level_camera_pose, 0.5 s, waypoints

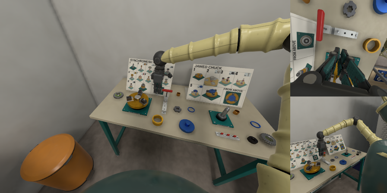R 91 422 574, 0 100 0, -35 0 -94, 6. Base. Camera 567, 0 64 77, 100 0 0
R523605393500600500465500406006 B500500500

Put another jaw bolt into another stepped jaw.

R512601399500600500535500406000
